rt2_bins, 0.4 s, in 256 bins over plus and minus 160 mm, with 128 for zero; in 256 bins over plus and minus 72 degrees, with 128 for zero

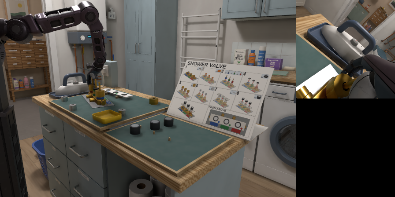R 319 -465 87, -1 1 -100, 91 42 0, 43, tips 10 11 104, 22 66 106, 6 68 105, -8 36 47, -18 35 43. Base. Camera -1058 -428 372, 93 -26 -27, -27 -96 0

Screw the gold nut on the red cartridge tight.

0 127 128 128 128 128 117 182 129 128 128 128 128 128 128 128 128 128 128 128 128 128 128 128 128 128
